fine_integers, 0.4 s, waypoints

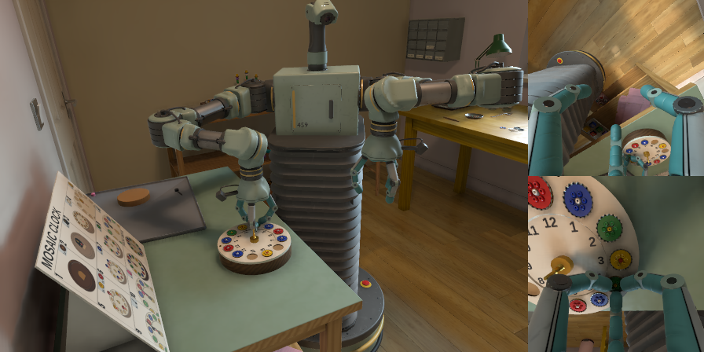R 437 -136 837, 0 0 -100, -100 -9 0, 14, tips 0 -15 129, 13 8 130, -13 8 130. L 409 189 947, 0 0 -100, 90 44 0, 80, tips 0 48 147, 42 -24 147, -41 -24 146. Base. Camera 1308 113 1368, -89 -22 -39, -21 97 -6
43750,-13638,83725,-23235,21140,42,1421,0,-1474,12929,1339,766,12961,-1306,768,12981,40919,18896,94734,16600,26658,-66,7967,0,4814,14666,4162,-2384,14664,-4110,-2361,14644,0,0,0

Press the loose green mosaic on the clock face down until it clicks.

43845,-13700,84837,-23189,21228,62,3271,0,-2564,13525,2125,1210,13483,-1933,1070,13336,41007,18890,94711,16608,26671,-51,7981,0,4842,14632,4131,-2357,14693,-4073,-2296,14644,-3,6,2
